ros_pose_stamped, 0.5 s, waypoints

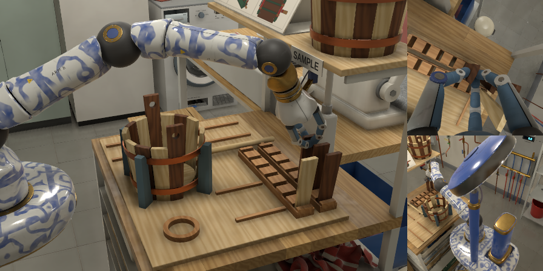R 755 -164 1045, 47 9 -88, 0 -99 -11, 5, tips 0 -19 146, 6 4 146, -5 3 146. Base. Camera 171 -1031 1565, 31 84 -44, 93 -36 -2
pose: {position: {x: 0.7552, y: -0.1642, z: 1.0452}, orientation: {x: -0.969, y: 0.016, z: -0.242, w: 0.052}}
gripper: {position: 0.0055}
thumb: {thumb_x: 0.0000, thumb_y: -0.0189, thumb_z: 0.1462}
index: {index_x: 0.0061, index_y: 0.0040, index_z: 0.1458}
middle: {middle_x: -0.0050, middle_y: 0.0033, middle_z: 0.1460}
base: {forward: 0.0000, left: 0.0000, turn_left: 0.000}

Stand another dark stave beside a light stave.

pose: {position: {x: 0.7454, y: -0.1563, z: 1.0732}, orientation: {x: -0.963, y: 0.009, z: -0.263, w: 0.052}}
gripper: {position: 0.0056}
thumb: {thumb_x: 0.0000, thumb_y: -0.0027, thumb_z: 0.1386}
index: {index_x: -0.0128, index_y: -0.0071, index_z: 0.1318}
middle: {middle_x: 0.0139, middle_y: -0.0076, middle_z: 0.1320}
base: {forward: 0.0000, left: 0.0001, turn_left: 0.000}
